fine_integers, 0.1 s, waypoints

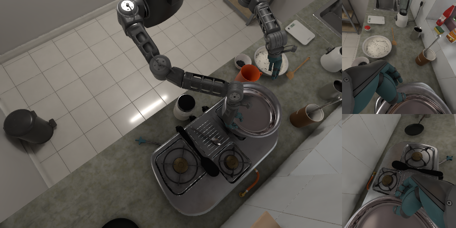R 794 -165 305, 57 46 -68, -2 -82 -57, 26, tips 14 28 124, 24 69 125, 6 68 125, -10 41 60. L 757 161 359, 56 -46 -69, 1 -83 56, 28, tips 15 -25 125, 24 -68 125, 6 -68 125, -10 -40 66. Base. Camera 704 -691 1256, -18 29 -94, 69 72 9
79401,-16520,30503,-24410,2576,-7517,2583,1449,2793,12383,2425,6907,12475,558,6844,12493,-978,4106,6014,75748,16142,35909,24519,2422,7522,2792,1511,-2545,12459,2352,-6834,12500,601,-6840,12532,-1008,-4011,6592,0,0,0

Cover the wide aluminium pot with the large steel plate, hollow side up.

79464,-18754,30885,-24443,2537,-7547,2962,1432,2432,12360,2376,6890,12506,658,6944,12493,-981,4051,6446,71463,17151,37995,24403,2494,7700,2785,1523,-2546,12463,2342,-6880,12492,607,-6905,12464,-1008,-3981,6542,-1,-42,-5
